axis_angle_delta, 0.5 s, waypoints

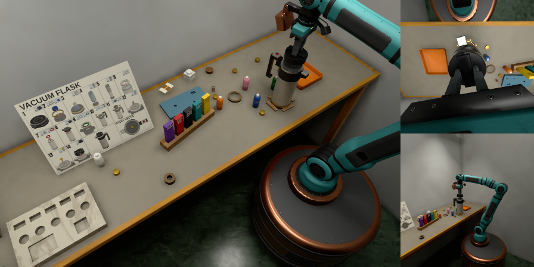R 364 74 295, 0 0 -100, -33 94 0, 28. Camera -294 839 1017, 53 -28 -80, -46 -89 1

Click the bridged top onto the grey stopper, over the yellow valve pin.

position: 0.1 0.0 -1.1; rotation: -0.28 0.96 0.00 0.7; gripper: 0.0
